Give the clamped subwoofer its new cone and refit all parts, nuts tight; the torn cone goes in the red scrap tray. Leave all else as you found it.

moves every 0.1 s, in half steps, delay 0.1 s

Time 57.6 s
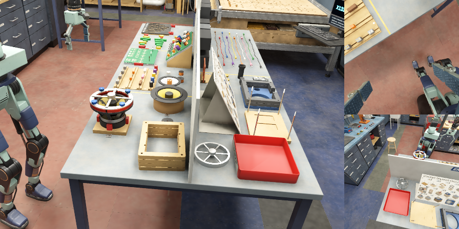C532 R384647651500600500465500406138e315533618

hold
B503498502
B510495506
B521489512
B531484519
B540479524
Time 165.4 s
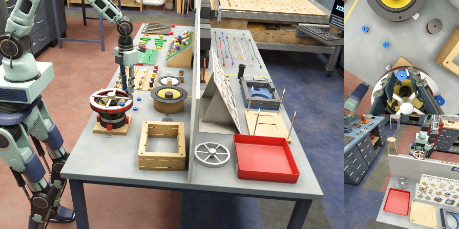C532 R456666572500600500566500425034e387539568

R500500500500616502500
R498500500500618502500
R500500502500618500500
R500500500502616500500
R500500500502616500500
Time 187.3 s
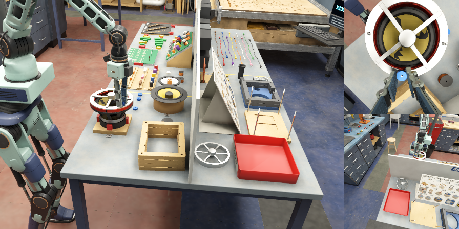C532 R453667542500600500545500589023e383541544

hold
R500500500500500500500
hold
hold
hold
R500500500500502500510
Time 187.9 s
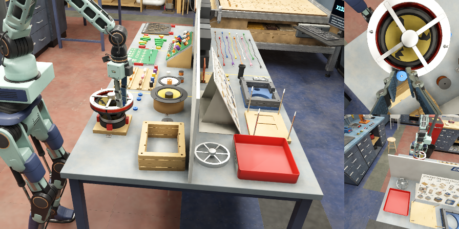C532 R453667542500600500540500592023e383542544

hold
hold
hold
R498500498500504500500
R500498498500540500500
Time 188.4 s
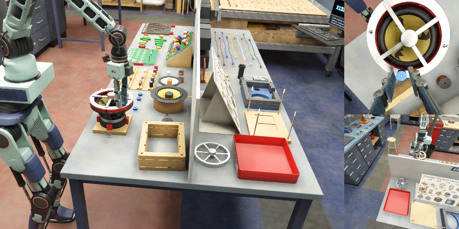C532 R453667542500600500540500592033e383542544

R500498498500588500500
R502498500500612500500
R502498502500616500500
R502498502500618500500
R502500502500616500500
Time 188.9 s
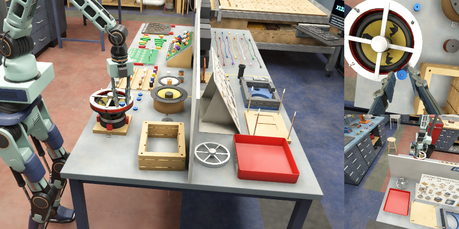C532 R453666542500600500596500528033e384541549

R500500502502616500500
R500500500502618500500
R500500500500618500500
R502500502500618500500
R500500502502616500500
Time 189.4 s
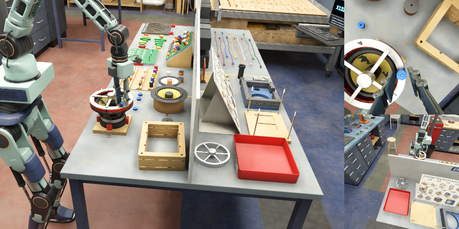C532 R453666542500600500575500434033e386540556

R500498500502618500500
R500500500500616500500
R500500500500616500500
R500500500502618500500
R500500500502618500500
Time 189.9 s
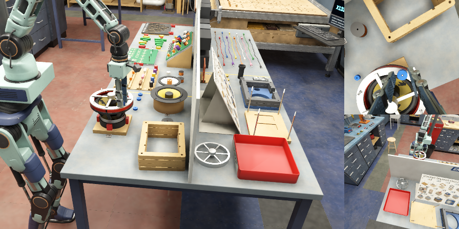C532 R453666542500600499464500407033e387540563

R500502502502618502500
R500502502502616502500e511506534
R500500500500616500500
R500500500500616500500
R500500500502618502500
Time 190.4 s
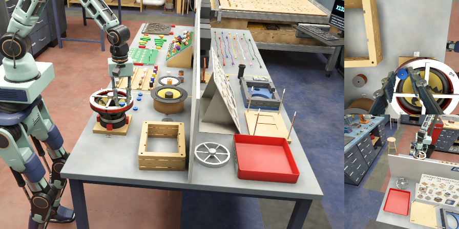C532 R453666542500600500402500479033e390541571

R500500500502618502500
R500500500500618502500
R498500502500616500500
R500502502500616500500
R500502500502614502500
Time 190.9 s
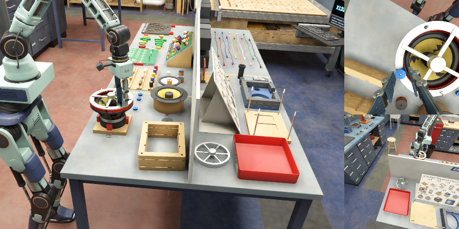C532 R453666542500600500438500578033e392543580

R502500500502576502500
R500500500500530500500
hold
hold
R500500500500498500487
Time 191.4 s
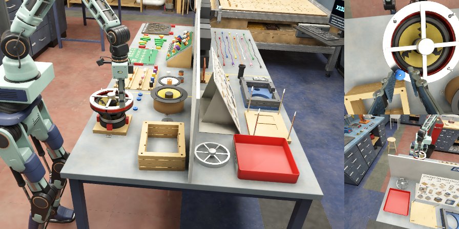C532 R453666542500600500490500600033e394545585

hold
hold
R499500504
R499500504500498500500
R499500504500462500495
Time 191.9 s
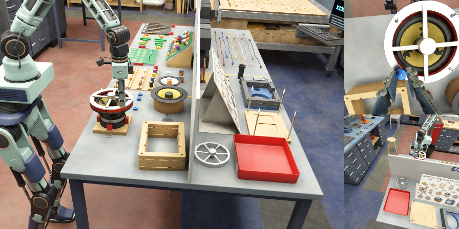C532 R453666541500600499490501599024e394545584

R498500502500418500500
R498498502500394500500
R496498501498386500500
R496498499498386500500
R496498499500388500500
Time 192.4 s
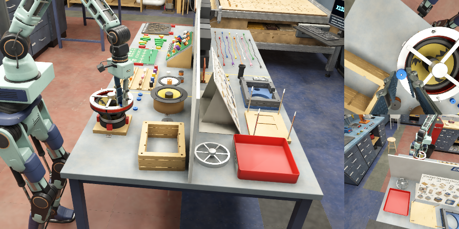C532 R453666542500600499427500568023e392543578

R497498497500388500500
R497498497500388498500
R497498497500386498500
R499498496498386498500
R499498496498390498500
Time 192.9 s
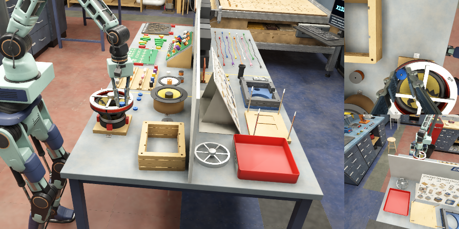C532 R453666542500600500409500459023e389541570

R499498496498390500500
R499498496498388500500
R501498496498388500500
R502498498498388498500
R502498498498388498500
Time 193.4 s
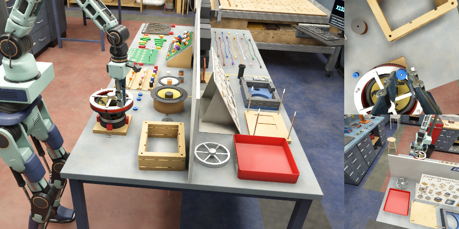C532 R453667542500600500490500401023e387540563

R502498498498388500500
R502498498498390500500
R500498498500390500500
R500498498500388500500
R500498500498388500500
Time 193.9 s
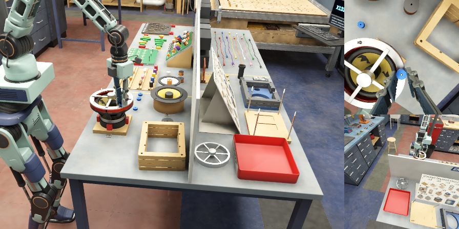C532 R453666542500600500582500442023e386540556

R498498500498388500500
R498498498500390500500
R498498498500390500500
R496498499500390500500
R496498499500388500500
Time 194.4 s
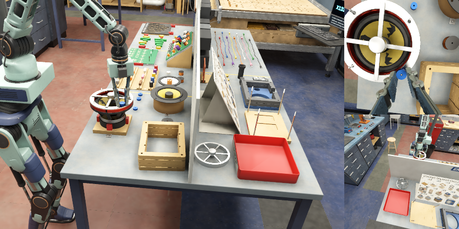C532 R453666542500600500595500533023e384541549

R496498499498390502500
R493498497498392502500
R493498497500426502500
R493498497500470502500
hold
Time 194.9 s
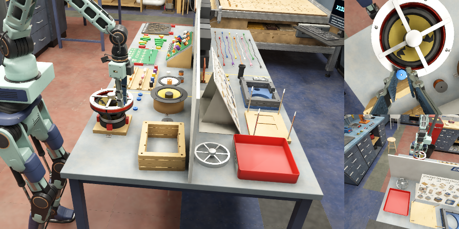C532 R454666542501600500527500596023e383542542

hold
R498500500500500500500
hold
hold
hold
R500500500500500500500
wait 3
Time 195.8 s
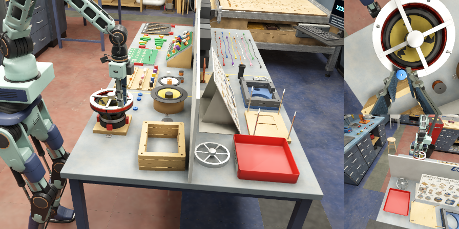C532 R454666542501600500526500597023e383542542

R500500500500500500510
hold
hold
hold
R500500500500506500500
R498500500500548502500
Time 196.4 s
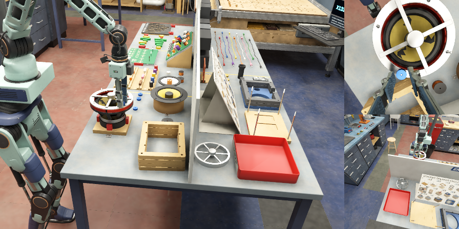C532 R454666542501600500526500597034e383542542

R496498499500592502500
R498498500500614500500
R500498502500618498500
R500500502500616500500
R500500502502616500500
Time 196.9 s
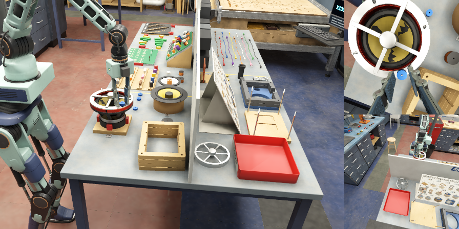C532 R453666542500600500587500549034e384541548

R502500500502616500500
R502500500500616500500
R502500500500618500500
R500500502500616500500
R498500500500616500500
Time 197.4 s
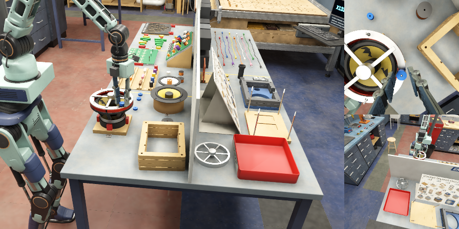C532 R453666542500600500583500444034e385540555

R500500500502616500500
R500500500502616500500
R500500500500618500500
R500500502500618500500
R500500502502618500500
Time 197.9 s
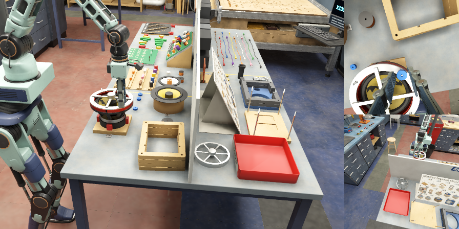C532 R453666542500600499487500401034e387540562

R500500500502616500500
R500500500502616502500
R500500502502616502500e511506534
R500502500500618500500
R500502500500618500500
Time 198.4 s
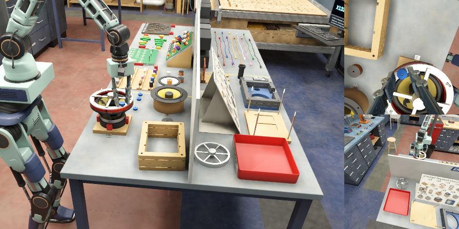C532 R453666542500600500406500467034e389541570

R500500500502618500500
R500500500502616502500
R500500502502616502500
R502500502500616502500
R500502500500610502500
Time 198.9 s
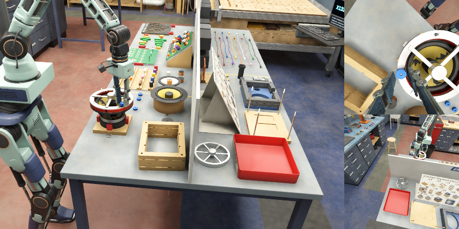C532 R453666542500600500429500570034e392543578

R500502500500574500500
hold
R500500500500504500500
hold
R500500500500500500486
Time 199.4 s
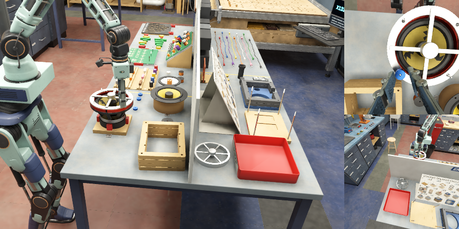C532 R453666542500600500476500597034e393545583

hold
hold
hold
R499498504500494500500
R498498502500454500495
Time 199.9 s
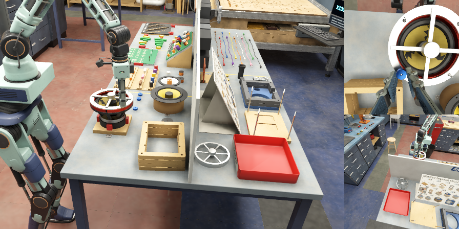C532 R453666542500600499476501597024e393545583

R497498503500408500500
R496498501500386500500
R496498501498380500500
R496498499498382498500
R497498497500382498500
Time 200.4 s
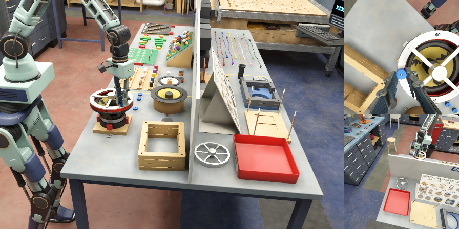C532 R453666542500600499414500552023e391542576

R497498497500380500500
R499498496498382500500
R499498496498382498500
R499496496498380498500
R501496496498380498500
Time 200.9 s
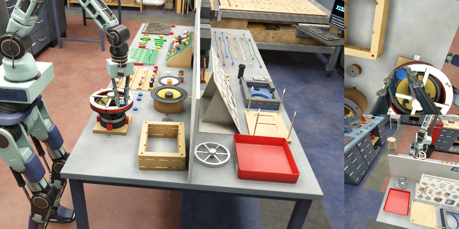C532 R453666542500600500416500446023e389540568

R501496496498382500500
R501496496498382500500
R502496498498384498500
R502496498500382498500
R502496498500382500500
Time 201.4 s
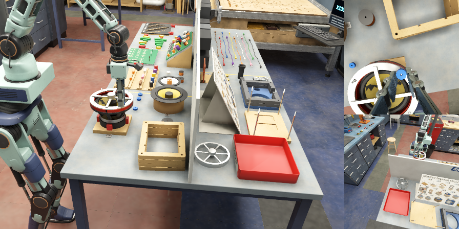C532 R453666542500600500511500401023e386540561

R502496500498382500500
R500496500498384498500
R500496500500382498500
R500498500500382500500
R498498500498384500500
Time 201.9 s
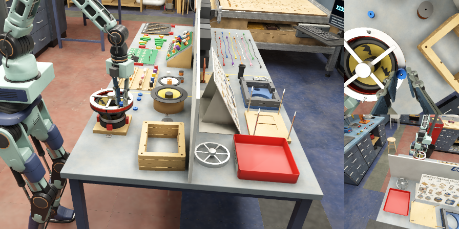C532 R453666541500600499590500456023e385540554

R498498500498382500500
R496498501500382502500
R496498501500384502500
R494498499498382502500
R494498499498388502500
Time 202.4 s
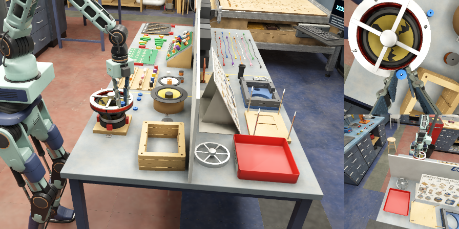C532 R454666542501600500572500569023e383541546

R493498497500428502500
R493498497500472502500
hold
hold
R498500500500500500500
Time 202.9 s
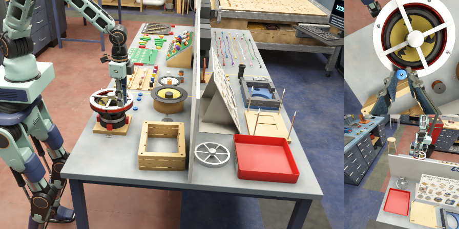C532 R454666542501600500524500597023e382542542

hold
hold
hold
R498500498500502500510
hold
hold
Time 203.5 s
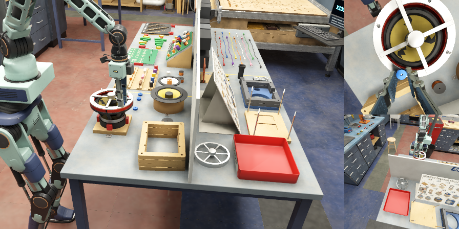C532 R454666542501600500525500597028e382542542

hold
R500500500500516502500
R498498500500560502500
R498498500500600500500
R498498502500614500500
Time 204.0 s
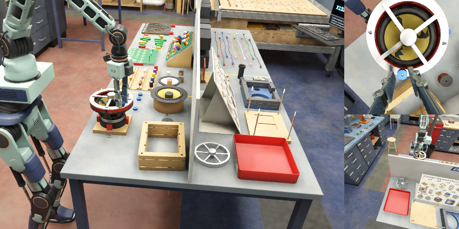C532 R453666542500600500553500585034e383542544

R500500502502616500500
R502500502502616500500
R502500502500616500500
R502500502500616500500
R500500500500616500500
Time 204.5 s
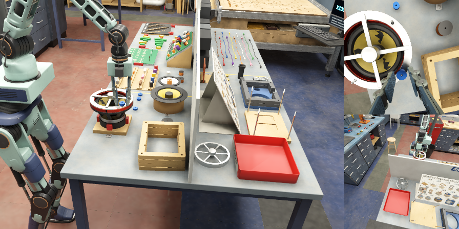C532 R453666542500600500600500491034e384540551

R500500500500616500500
R500500500502618500500
R500500500502618500500
R500500500500618500500
R500500502500616500500
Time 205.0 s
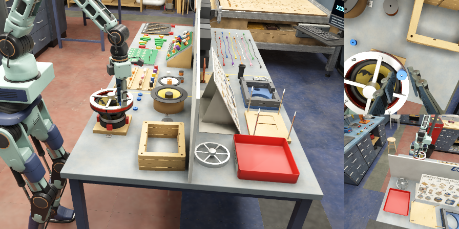C532 R453666542500600500536500407034e386540558

R500500502500616500500
R500500500502618500500
R500500500502618500500
R500500500502618500500
R500500500500616502500
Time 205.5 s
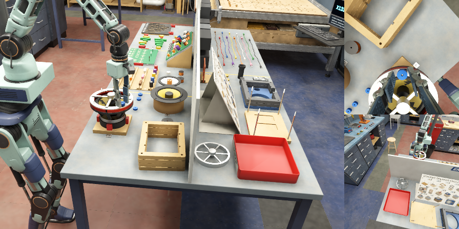C532 R453666542500600500433500426034e388540565

R500500500500618502500e511506534
R500500502502616500500
R500500502502616500500
R500500500500616502500
R500502500500616502500
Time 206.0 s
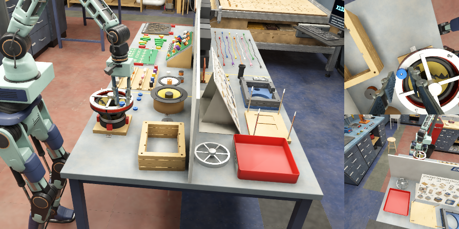C532 R453666542500600500401500516034e390541573

R500502500500616500500
R500500500502618500500
R500500502502602500500
R500502500500558500500
R500500500500518500500
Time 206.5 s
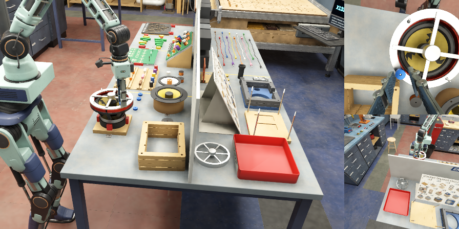C532 R453666542501600500471500596034e393544581

hold
hold
R500500500500498500486
hold
hold
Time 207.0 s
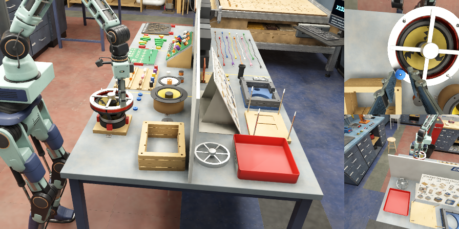C532 R453666542501600500474500597027e393544582

hold
hold
R499500504500500502495
R499500504500486502500
R498500502500440500500
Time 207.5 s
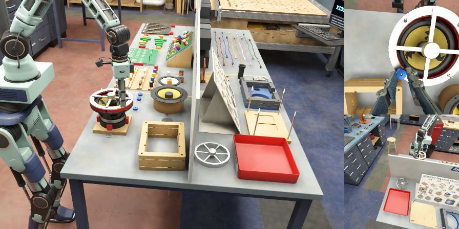C532 R453666542500600499473501596023e393544582

R497500503500400500500
R496500501500384500500
R496500499498382498500
R495500497498382498500
R497500497498382500500
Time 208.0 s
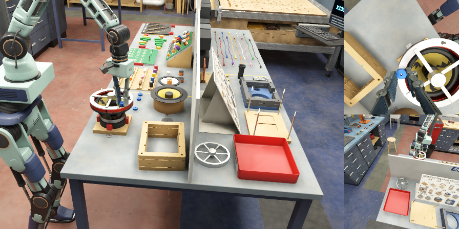C532 R453666542500600499406501534023e391542575

R497498497500382500500
R499498496500382500500
R499498496498382500500
R499498496498382498500
R501498496498384498500
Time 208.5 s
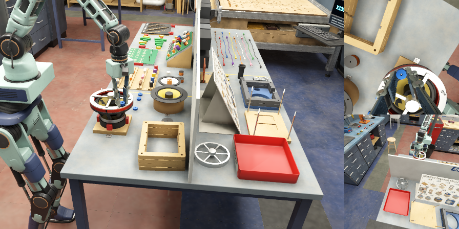C532 R453666542500600500428500431023e388540567

R501498496498384500500
R501498496498384500500
R502498498498382498500
R502498498498382498500
R502498498498384500500
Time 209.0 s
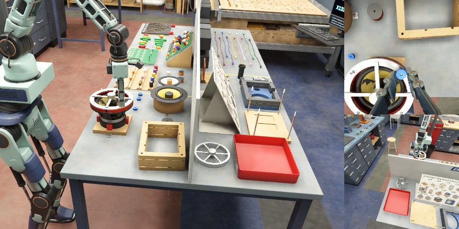C532 R453666542500600500529500404023e386540560

R502498498498382500500
R500498500500384500500
R500498500500382500500
R498498500500384500500
R498498500500384500500
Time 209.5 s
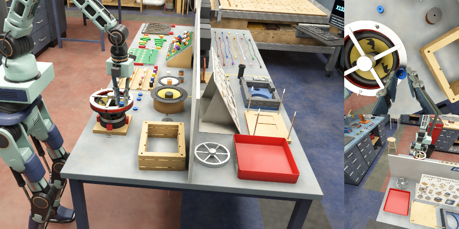C532 R453666541500600500599500484023e385540553

R496498501498382500500
R496498499498382500500
R496500499500384502500
R494500499500382502500
R493500497498398502500
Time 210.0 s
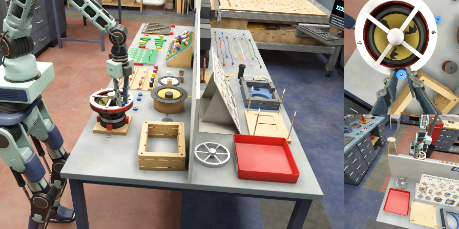C532 R454666542501600500559500581023e383541545

R493500497498442502500
hold
hold
R500500500500500500500
hold
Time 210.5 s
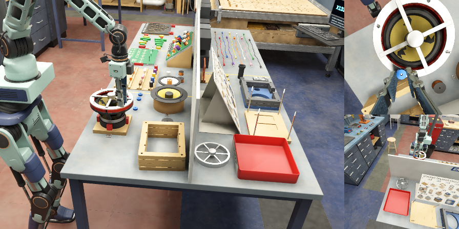C532 R454666542501600500525500597023e382542542

hold
hold
hold
R498500498500500500510
hold
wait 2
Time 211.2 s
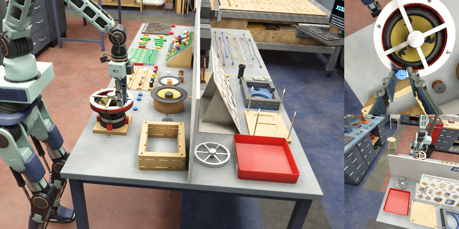C532 R454666542501600500525500597029e382542542

R500500500500528502500
R498500500500574502500
R498500500500604500500
R498500502500614500500
R500498502502616500500
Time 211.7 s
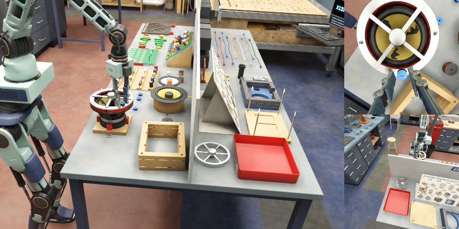C532 R453666542500600500574500568034e383541545

R502498502502616500500
R500500502500616500500
R500500502500614500500
R500500500500614500500
R500500500500614500500
